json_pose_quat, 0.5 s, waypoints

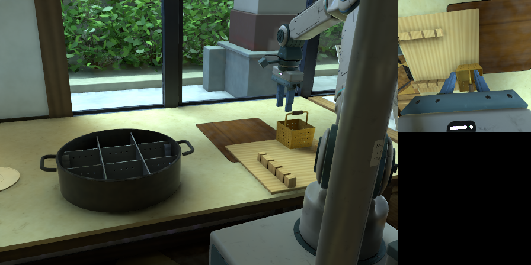R 595 -248 158, 0 -1 -100, 100 -7 0, 43. Camera -374 491 535, 84 -38 -37, -40 -91 2
{"arm": {"position": [0.595, -0.248, 0.158], "rotation": [0.002, 0.732, 0.681, -0.003], "gripper": 0.043}}

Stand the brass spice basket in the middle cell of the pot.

{"arm": {"position": [0.603, -0.308, 0.162], "rotation": [0.001, 0.721, 0.693, -0.002]}}
